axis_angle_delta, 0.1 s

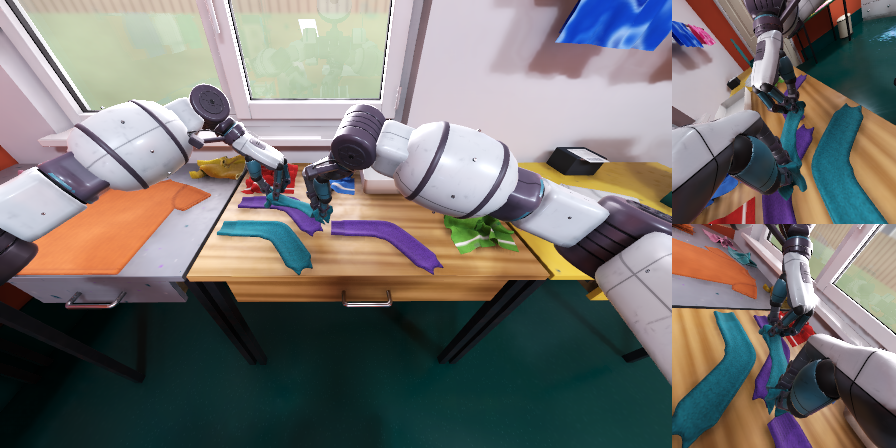R 741 43 851, 0 0 -100, 83 55 0, 0, tips 21 47 154, 30 65 155, 7 63 154. L 815 185 852, 0 0 -100, -1 100 0, 0, tips 21 -47 154, 30 -65 156, 5 -61 153. Base. Head 0 42. Camera 265 1 1224, 74 0 -67, 0 -100 0

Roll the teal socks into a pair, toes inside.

right position: -0.4 1.9 -0.3; rotation: 1.00 0.02 0.01 0.5; gripper: 0.0; thumb: 0.5 4.0 -1.9; index: -0.2 -2.9 -1.4; middle: 0.0 -1.2 -0.7
left position: -0.4 1.9 -0.3; rotation: 0.63 0.77 -0.05 0.3; gripper: 0.1; thumb: 0.5 -3.9 -1.8; index: -0.2 2.8 -1.3; middle: 0.2 0.9 -0.5
base: 0.0 0.0 0.0
